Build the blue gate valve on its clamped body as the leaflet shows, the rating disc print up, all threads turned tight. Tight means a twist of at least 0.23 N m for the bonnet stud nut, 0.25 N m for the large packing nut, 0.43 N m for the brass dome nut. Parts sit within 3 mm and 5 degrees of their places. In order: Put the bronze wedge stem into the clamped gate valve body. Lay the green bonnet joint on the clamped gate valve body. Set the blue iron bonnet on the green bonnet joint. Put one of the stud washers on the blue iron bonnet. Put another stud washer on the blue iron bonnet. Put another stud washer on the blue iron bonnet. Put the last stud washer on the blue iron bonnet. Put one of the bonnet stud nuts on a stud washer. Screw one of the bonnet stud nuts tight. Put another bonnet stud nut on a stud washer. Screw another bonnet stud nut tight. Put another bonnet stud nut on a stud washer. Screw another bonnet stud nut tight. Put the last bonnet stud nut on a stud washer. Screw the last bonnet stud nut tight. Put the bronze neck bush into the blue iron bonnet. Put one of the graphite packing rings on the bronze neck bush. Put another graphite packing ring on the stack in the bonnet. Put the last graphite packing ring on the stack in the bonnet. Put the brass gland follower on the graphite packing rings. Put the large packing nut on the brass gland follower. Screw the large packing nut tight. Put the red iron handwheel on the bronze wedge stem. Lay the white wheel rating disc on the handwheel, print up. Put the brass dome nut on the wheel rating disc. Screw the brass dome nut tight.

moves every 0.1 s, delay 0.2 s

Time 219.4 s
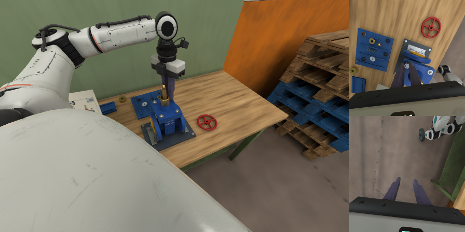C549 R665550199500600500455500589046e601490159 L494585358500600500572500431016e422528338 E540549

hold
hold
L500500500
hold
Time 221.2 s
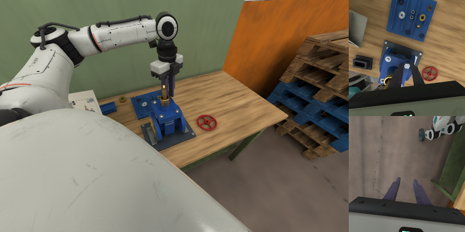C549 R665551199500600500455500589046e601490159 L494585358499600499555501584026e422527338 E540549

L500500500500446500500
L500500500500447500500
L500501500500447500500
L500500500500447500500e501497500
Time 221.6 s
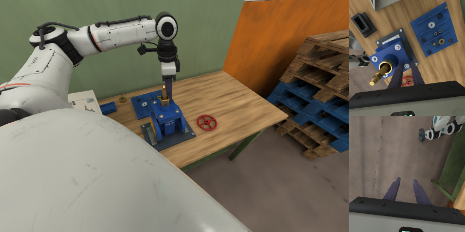C549 R665551199500600500455500589046e601490159 L494585358500600500478500597026e422527338 E540549

L500500500500446500500
L500500500500446500500
L500500500500447500500
L500500500500447500500e501497500
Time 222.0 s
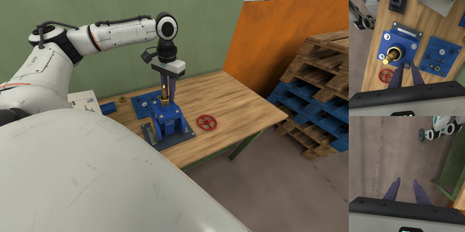C549 R665551199500600500455500589046e602490158 L494585358500600500414500551026e422526338 E540549

L500500500500446500500
L500499500500446500500
L500500500500447500500
L500500500500447500500
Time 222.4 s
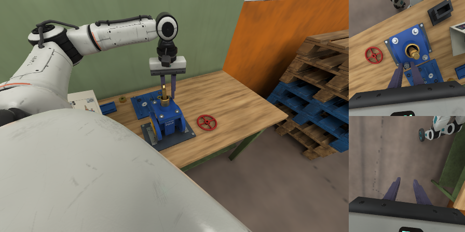C549 R665551199500600500455500589046e602490158 L494585358499600500403499474026e422526338 E540549

L500500500501450500500e498497499
L500500500501469500500
L500500500500489500500
hold
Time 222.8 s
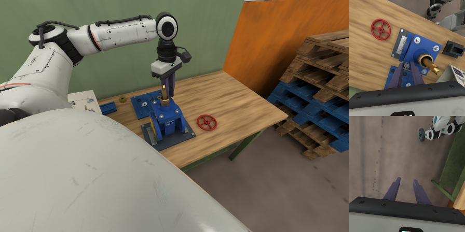C549 R665551199500600500455500589046e602490158 L494586358499600500450500413026e422526338 E540549

L500500500500500500486
hold
hold
hold
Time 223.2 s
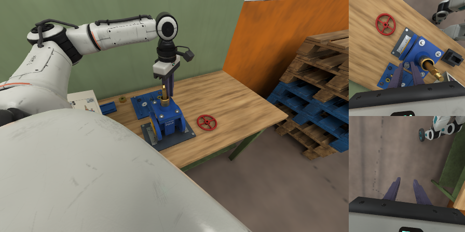C549 R665551199500600500455500589046e602490158 L494586358499600500459500409026e422525338 E540549

L500500500500504500500
L500500500500523500500
L500500500500542500495
L500500500499551500500
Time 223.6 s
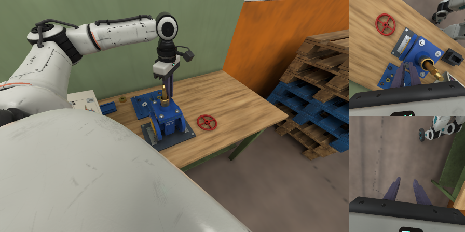C549 R665551199500600500455500589046e602490158 L494586358499600500457500410016e422525338 E540549

L500500500499553500500e500500500
L500500500499554500500
L500500500500554500500
L500500499500554500500e500500500
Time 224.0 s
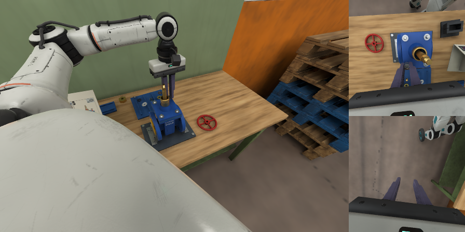C549 R665551199500600500455500589046e602490158 L494586358500600500409500459016e422526338 E540549

L500500499499554500500
L499500500499553500500
L499500500500553500500
L499500500500554500500e501498500
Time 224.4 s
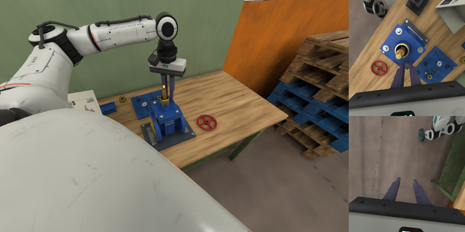C549 R665551199500600500455500589046e602490158 L494586358500600500408500538016e422526338 E540549

L499500500500554500500
L499500500500553500500
L499500500500553500500
L499500500500554500500
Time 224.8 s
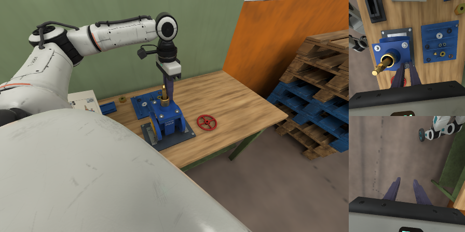C549 R665551199500600500455500589046e601490159 L494586358500600500464500593016e422526338 E540549

L499500500500554500500e501498500
L499500500500553500500
L499500500500553500500
L499500500500554501500
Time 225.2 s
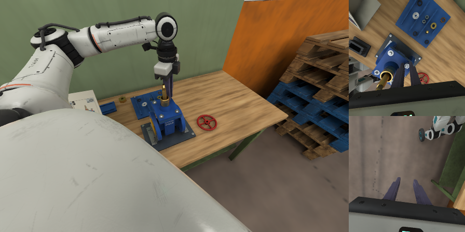C549 R665551199500600500455500589046e601490158 L494586358500600500542500591016e422527338 E540549

L499500500500554501500
L499500500500553500500e501498500
L499500500499553500500
L499500500499554500500
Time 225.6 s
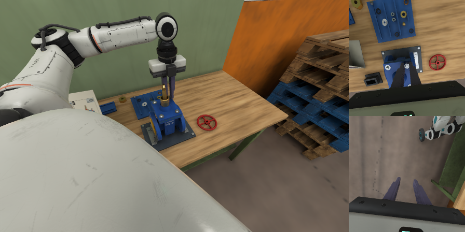C549 R665551199500600500455500589046e601490158 L494586358500600500595500533016e422528338 E540549

L500500500500554500500
L500500500500553500500
L500500500500550500510e501497500
L500500500500531500500
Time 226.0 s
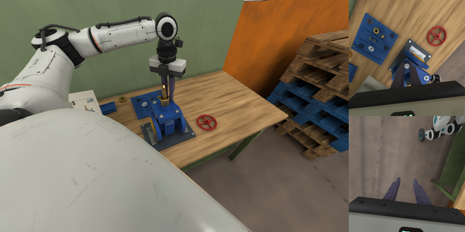C549 R665551199500600500455500589046e601490158 L494586358500600500589500454016e422528338 E540549

L500500500500511500500
hold
hold
L500500500
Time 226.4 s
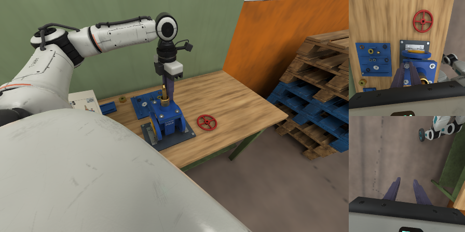C549 R665551199500600500455500589046e602490159 L494586358500600500558500419026e422527338 E540549

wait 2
L500500500500478500500
L500500500500455500500
L500500500500447500500
L500500500500447500500
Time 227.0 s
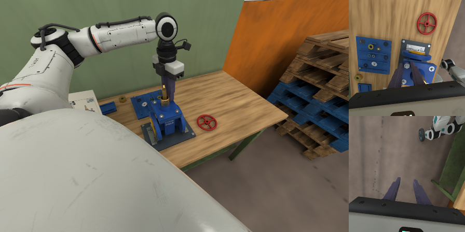C549 R665551199500600500455500589046e601490159 L494586358500600500575500434026e422527338 E540549

L500500500500446500500
L500500500500446500500e501497500
L500500500500447500500
L500500500500447500500
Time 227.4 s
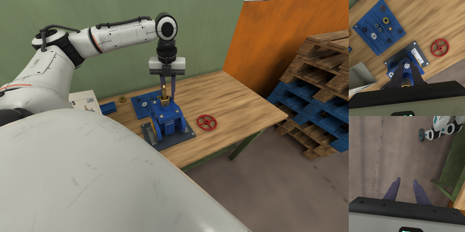C549 R665551199500600500455500589046e601490159 L494586358500600500600500508026e422528338 E540549

L500500500500446501500
L500500500500446501500e500498500
L500500500501447500500
L500500500501447500500
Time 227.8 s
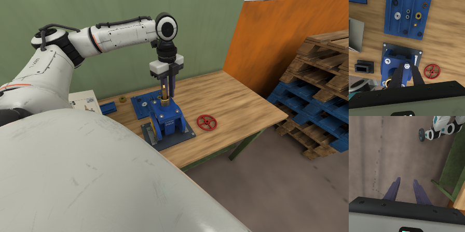C549 R665551199500600500455500589046e602490158 L494586358500600500563501577026e422528338 E540549

L500500500500446500500e501497500
L500500500500446500500
L500500500500447500500
L500500500500447500500
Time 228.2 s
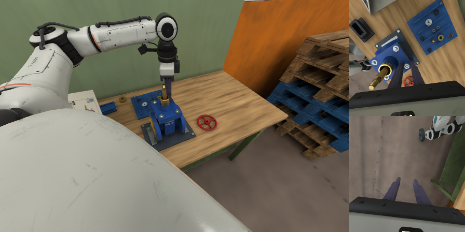C549 R665551199500600500455500589046e602490158 L494586358500600500488500599026e422527338 E540549

L500500500500447500500
L500500500500446500500e501497500
L500500500500446500500
L500500500500447500500
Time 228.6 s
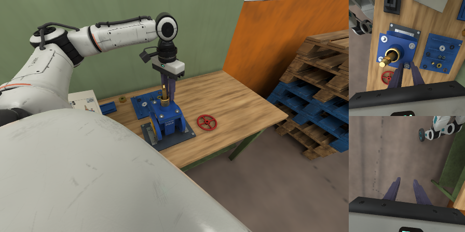C549 R665551199500600500455500589046e602490158 L494586358499600500420499560026e422527338 E540549

L500500500500447500500
L500500500500446500500e498497499
L500500500500446500500
L500500500500447500500
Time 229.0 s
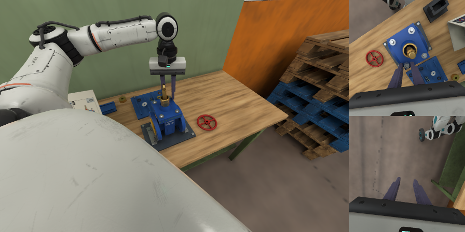C549 R665551199500600500455500589046e602490158 L494586358499600500401499484026e422526338 E540549

L500500500500447500500
L500500500501450500500
L500500500501469500500
L500500500500489500500
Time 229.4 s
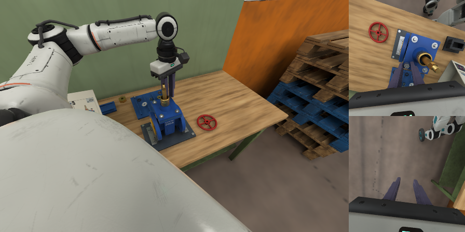C549 R665551199500600500455500589046e601490159 L494586358499600500442499418026e422526338 E540549

hold
hold
L500500500500500500474
hold
hold
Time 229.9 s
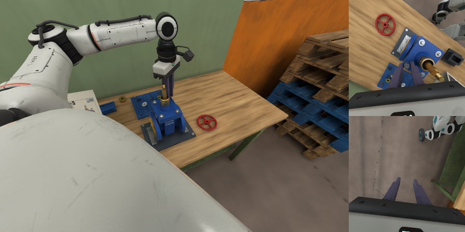C549 R665551199500600500455500589046e601490159 L494586358499600500459500409026e422526338 E540549

hold
hold
hold
L500500500500504500500
L500500500500523500500e501497500
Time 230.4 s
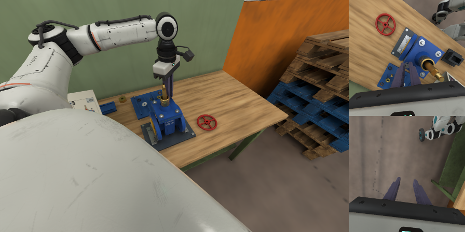C549 R665551199500600500455500589046e601490159 L494586358500600500459500409016e422526338 E540549

L500500500500543500500
L500500500500553500500
L500500500499555500500
L500500499499555500500e500499500
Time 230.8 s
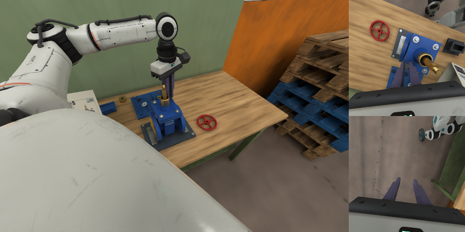C549 R665551199500600500455500589046e601490159 L494586358499600500431500427016e422525338 E540549

L500500499499554500500
L500500499499554500500
L500500499499555500500
L499500499499555500500
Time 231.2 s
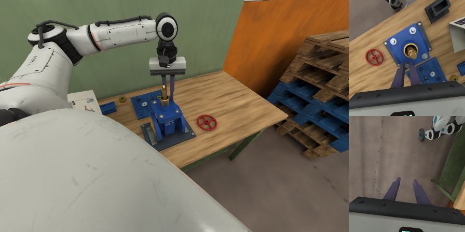C549 R665551199500600500455500589046e601490158 L494586358500600500400500501016e422526338 E540549

L499500499499555500500e501498500
L499500500499555500500
L499500500499554500500
L499500500500554500500
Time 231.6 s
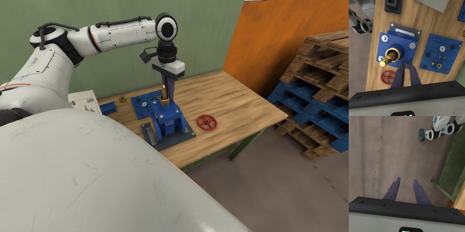C549 R665551199500600500455500589046e601490158 L494586358500600500433500574016e422527338 E540549

L499500500500555500500
L499500500500555500500e501497500
L499500500500554500500
L499500500500554500500
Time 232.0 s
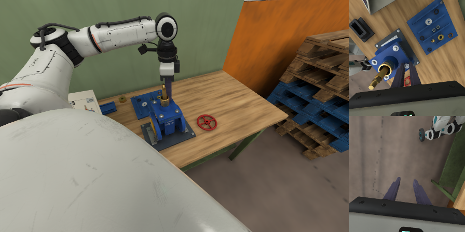C549 R665551199500600500455500589046e601490159 L494586358500600500509500600016e422527338 E540549

L499500500500555500500
L499500500500555500500
L499500500500554500500
L499500500500554500500e501498500
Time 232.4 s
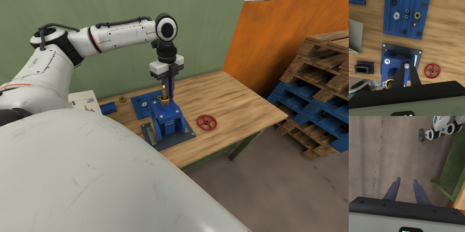C549 R665551199500600500455500589046e601490158 L494586358500600500579500561016e422528338 E540549

L499500500500555500500
L500500500500555500500
L500500500500552500500
L500500500500540500500
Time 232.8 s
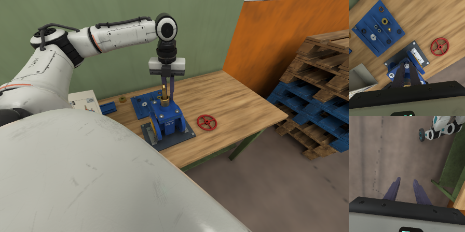C549 R665551199500600500455500589046e601490158 L494586358500600500599500484016e422528338 E540549

L500500500500528500500
L500500500500522500500
L500500500500519500500e501497500
L500500500500512500500
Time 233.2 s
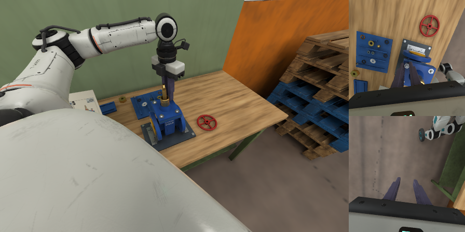C549 R665551199500600500455500589046e602490159 L494586358500600500572500430016e422529338 E540549

hold
hold
L500500500500500500510
hold
